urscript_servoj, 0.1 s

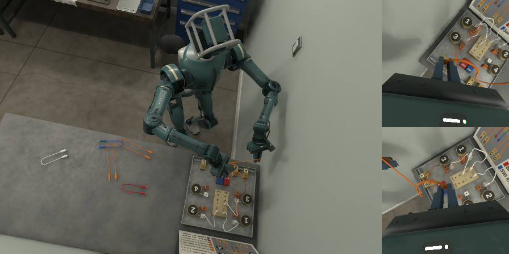R joints 113 47 -107 84 103 -56 4, 619 -220 1060, 49 31 -82, 53 -85 0, 11. L joints 91 10 -79 70 62 -76 46, 639 -13 1026, 55 -15 -82, -26 -97 0, 11. Torso joints 359. Base. Camera 677 -632 2203, -29 31 -91, 52 85 12
servoj([1.9689, 0.8155, -1.8667, 1.4673, 1.8011, -0.9853, 0.0666]) # right
rq_move(230) # right
servoj([1.5868, 0.1702, -1.3826, 1.2168, 1.0899, -1.3223, 0.7947]) # left
rq_move(230) # left
set_torso([0.359])
set_base([0.000, 0.000, 0.0000])

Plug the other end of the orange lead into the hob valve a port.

servoj([1.9666, 0.8117, -1.8657, 1.4612, 1.8022, -0.9853, 0.0642]) # right
rq_move(255) # right
servoj([1.5727, 0.1622, -1.3865, 1.2000, 1.0832, -1.3037, 0.7814]) # left
rq_move(254) # left
